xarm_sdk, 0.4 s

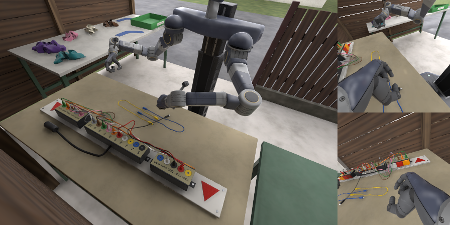R 397 -431 921, 8 82 -57, 100 -9 0, 11, tips 18 28 106, 18 65 108, 7 43 75, -10 41 66, -22 39 59. L 397 19 877, -45 -2 -89, -5 100 0, 11, tips 18 -28 106, 17 -65 108, 6 -43 74, -10 -40 66, -21 -39 59. Base. Camera 953 408 1482, -59 -41 -70, -61 79 6
right.set_servo_cartesian([397.4, -430.8, 921.1, 180.0, -55.0, 84.7])
right.set_gripper_position(97)
right.move_thumb(17.8, 28.4, 105.8)
right.move_index(17.5, 65.5, 107.5)
right.move_middle(6.6, 43.3, 74.6)
right.move_ring(-9.9, 40.6, 66.0)
right.move_little(-21.9, 39.1, 59.1)
left.set_servo_cartesian([396.8, 18.9, 877.1, 179.9, -27.0, -177.3])
left.set_gripper_position(96)
left.move_thumb(17.9, -28.4, 106.3)
left.move_index(17.4, -65.4, 108.0)
left.move_middle(6.4, -43.1, 73.7)
left.move_ring(-9.9, -40.4, 66.1)
left.move_little(-21.2, -38.6, 59.2)
base.move(0.0, 0.0, 0.0)

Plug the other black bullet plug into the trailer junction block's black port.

right.set_servo_cartesian([397.7, -431.1, 920.8, 180.0, -55.0, 84.7])
right.set_gripper_position(100)
right.move_thumb(17.7, 28.3, 105.8)
right.move_index(17.5, 65.4, 107.5)
right.move_middle(6.6, 43.3, 74.8)
right.move_ring(-9.9, 40.7, 65.8)
right.move_little(-21.7, 39.1, 59.1)
left.set_servo_cartesian([395.9, 30.5, 817.3, 180.0, -26.9, -177.3])
left.set_gripper_position(97)
left.move_thumb(17.8, -28.2, 106.3)
left.move_index(17.3, -65.1, 107.9)
left.move_middle(6.4, -43.2, 73.9)
left.move_ring(-10.0, -40.1, 65.9)
left.move_little(-20.9, -38.8, 58.8)
base.move(0.0, -0.2, 0.0)
